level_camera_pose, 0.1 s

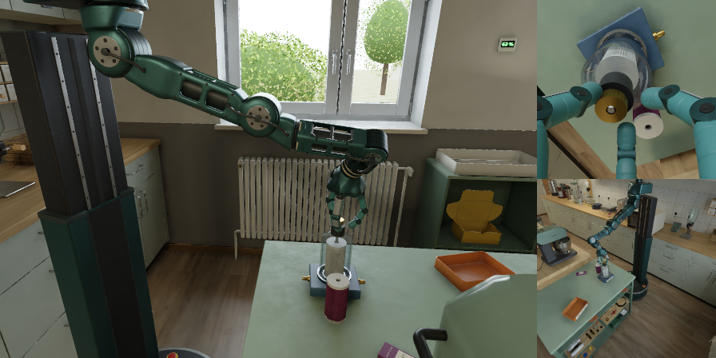R 200 424 785, -2 100 1, 46 2 -89, 38, tips 0 -34 154, 21 12 152, -21 12 152. Base. Camera 640, 0 35 94, 100 0 0
R550606446498600501546502411038t500500500i500500500m500500500 B500500500

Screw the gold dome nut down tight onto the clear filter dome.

R551606444499600500546501411024t500516495
